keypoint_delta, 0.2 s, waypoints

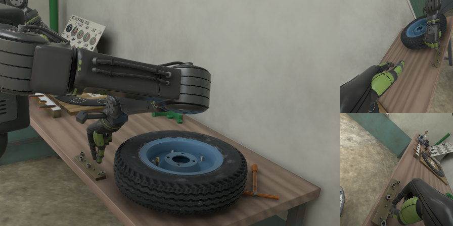R -173 555 1103, 0 100 0, -58 0 82, 2, tips 15 34 125, 16 57 126, 6 44 67, -10 40 59, -21 40 54. L -367 356 1355, 0 100 -2, -100 0 1, 32, tips 68 -88 86, 32 -130 110, 5 -139 115, -21 -130 111, -46 -110 96. Base. Camera 607, 2 34 94, 100 -7 0

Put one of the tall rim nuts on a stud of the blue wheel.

R501496500497501503502501496t501508498i501492498m500500498r500501499l500501499 L500500500495500500504500500t500501500i500499499m500500501l500499499
